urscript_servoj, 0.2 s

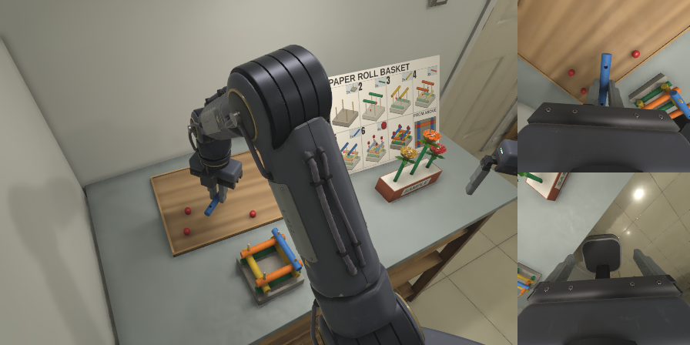R joints -39 30 -16 94 -11 66 30, 442 -58 1049, 0 0 -100, 0 -100 0, 110. L joints 34 23 -16 93 -9 49 -49, 348 541 929, 0 0 -100, -12 -99 0, 15. Torso joints 538. Base. Camera -128 320 1557, 67 17 -72, 28 -96 4
servoj([-0.6766, 0.5282, -0.2742, 1.6326, -0.1978, 1.1543, 0.5226]) # right
rq_move(0) # right
servoj([0.5891, 0.4055, -0.2809, 1.6275, -0.1626, 0.8606, -0.8609]) # left
rq_move(220) # left
set_torso([0.538])
set_base([0.000, 0.000, 0.0000])

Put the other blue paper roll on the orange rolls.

servoj([0.5283, 0.3096, -0.3316, 1.7682, -0.1834, 0.8238, -0.6763]) # left
rq_move(228) # left
set_base([0.000, 0.000, 0.0001])
